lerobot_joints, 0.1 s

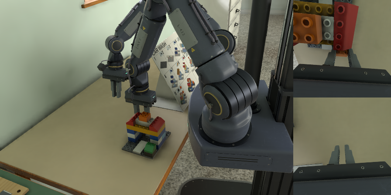R joints 9 45 19 97 -37 44 -41, 503 -137 80, 5 16 -99, 95 -30 0, 13. L joints -49 51 -21 114 -1 29 107, 358 3 56, 0 0 -100, 95 -30 0, 30. Torso joints 475. Base. Camera 141 846 639, 20 -85 -49, -98 -18 -7
{"right_j1.pos": 9.1, "right_j2.pos": 45.2, "right_j3.pos": 19.2, "right_j4.pos": 96.8, "right_j5.pos": -37.1, "right_j6.pos": 43.8, "right_j7.pos": -40.6, "right_grip.pos": 12, "left_j1.pos": -49.2, "left_j2.pos": 51.0, "left_j3.pos": -21.3, "left_j4.pos": 113.6, "left_j5.pos": -0.6, "left_j6.pos": 28.8, "left_j7.pos": 107.0, "left_grip.pos": 28, "t1.pos": 474.9, "forward.pos": 0.0, "left.pos": 0.0, "turn_left.pos": 0.0}

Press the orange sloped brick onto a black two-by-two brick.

{"right_j1.pos": 9.1, "right_j2.pos": 45.2, "right_j3.pos": 19.2, "right_j4.pos": 96.8, "right_j5.pos": -37.1, "right_j6.pos": 43.8, "right_j7.pos": -40.6, "right_grip.pos": 12, "left_j1.pos": -49.0, "left_j2.pos": 51.3, "left_j3.pos": -21.2, "left_j4.pos": 113.9, "left_j5.pos": -0.6, "left_j6.pos": 28.2, "left_j7.pos": 106.9, "left_grip.pos": 0, "t1.pos": 474.8, "forward.pos": 0.1, "left.pos": 0.1, "turn_left.pos": 0.0}
